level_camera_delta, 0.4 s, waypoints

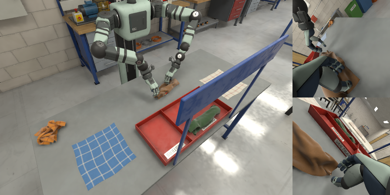R 47 718 745, 4 100 3, 62 0 -79, 28, tips 13 19 104, 17 60 105, 3 60 105, -11 60 102. L 167 756 913, 0 100 0, 69 0 72, 36, tips 13 -15 104, 18 -64 105, 4 -63 105, -10 -64 102. Base. Camera 770, -1 72 69, 100 1 0

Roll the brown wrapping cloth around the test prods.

R500500500t500500500i500500500m500500500r500500500 L500506500500500500499t500500500i500500500m500500500r500500500 B500500500
